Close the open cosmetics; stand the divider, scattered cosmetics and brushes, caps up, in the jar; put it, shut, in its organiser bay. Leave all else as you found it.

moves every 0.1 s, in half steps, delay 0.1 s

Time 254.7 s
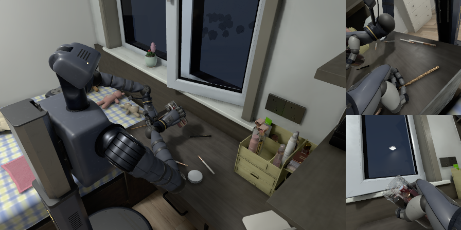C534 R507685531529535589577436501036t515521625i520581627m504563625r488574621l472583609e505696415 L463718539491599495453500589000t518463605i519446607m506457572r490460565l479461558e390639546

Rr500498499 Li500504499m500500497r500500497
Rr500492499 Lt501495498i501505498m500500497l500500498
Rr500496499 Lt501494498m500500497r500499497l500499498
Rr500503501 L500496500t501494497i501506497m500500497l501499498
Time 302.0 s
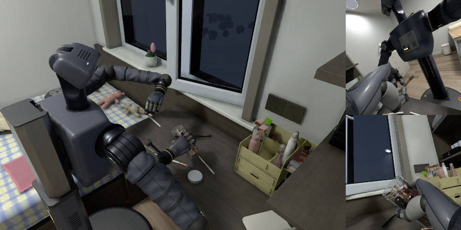C534 R517685474529535589576436500036t515521625i520581627m504563625r488577621l472582609e521683361 L471664494466582454506550586000t518464606i519445608m507455563r490457556l479459551e414629540

L577438480470462552500e546560471
L579454476468464547500e539568467
Rr500503500 L567482478477474531500e535558467
L549506478488486517500e531542470
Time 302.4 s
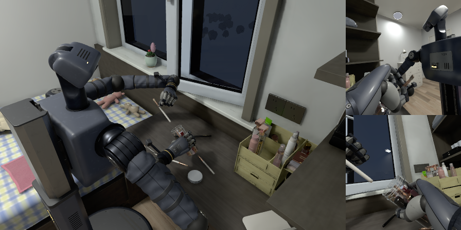C534 R517685474529535589576436500036t515521625i520581627m504563625r488575621l472582609e521682361 L487651488455555429466563570000t518464607i519445608m507455563r490457556l479458551e424641534

L528510486494492508500t500494497i501505497
Rr500495500 L509506495t500496498i501503498
Rr500493499 Lt500497498m500500501r500501501
Rr500498500 Lm500500502l500500501
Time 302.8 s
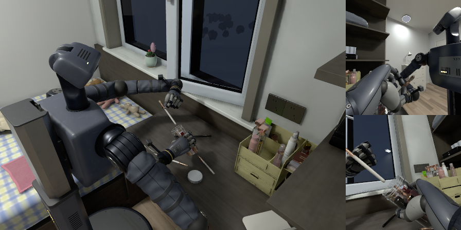C534 R517685474529535589576436500036t515521625i520581627m504563625r488574621l472582609e521682361 L492652486456549425459563566000t517464607i519445608m507455563r490457556l479458551e429647530

Rr500505501 Lr500501502
Rr500507501 Ll500501502
Rr500503500
Rr500496499
